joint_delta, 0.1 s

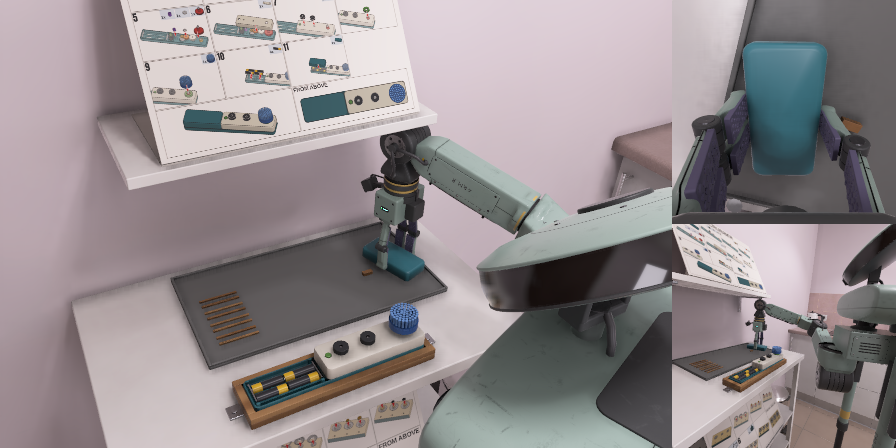R joints 88 108 -74 90 -72 104 7, 621 -331 892, 2 0 -100, 0 100 0, 57. Torso joints 495. Base. Camera 38 475 1611, 56 -62 -55, -73 -68 1

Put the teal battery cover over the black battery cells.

R580463564587480412512494 B500500500
